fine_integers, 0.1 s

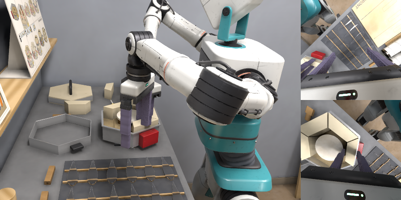R 339 -67 968, 0 0 -100, -64 77 0, 47. L 360 220 1077, 0 0 -100, 35 94 0, 128. Base. Camera 342 937 1493, -2 -92 -40, -100 -1 7
33937,-6706,96808,10689,-29497,-20,4728,35987,21986,107667,-5636,-30898,73,12755,0,0,0

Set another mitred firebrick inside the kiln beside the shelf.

34293,-8246,99108,11330,-29257,-18,4728,35985,21985,107675,-5635,-30901,72,12756,-20,0,0
